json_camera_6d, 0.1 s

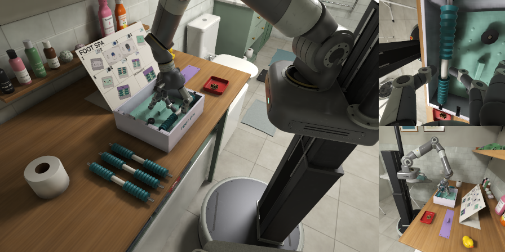R -44 -74 970, 22 80 56, -84 -14 52, 28, tips 0 -24 176, 30 125 157, 0 27 178, -30 126 156. Base. Camera 731, 6 -72 -69
{"arm": {"position": [-0.044, -0.074, 0.970], "rotation": [-0.489, 0.586, -0.646, -0.845, -0.135, 0.517], "gripper": 0.028, "thumb": [0.000, -0.024, 0.176], "index": [0.030, 0.125, 0.157], "middle": [0.000, 0.027, 0.178], "ring": [-0.030, 0.126, 0.156]}, "base": [0.000, 0.000, 0.000]}

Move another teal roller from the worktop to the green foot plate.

{"arm": {"position": [-0.042, -0.101, 0.944], "rotation": [-0.490, 0.585, -0.646, -0.845, -0.136, 0.518], "gripper": 0.028, "thumb": [0.000, -0.027, 0.176], "index": [0.030, 0.126, 0.156], "middle": [0.000, 0.024, 0.178], "ring": [-0.030, 0.125, 0.157]}, "base": [0.000, 0.000, 0.000]}
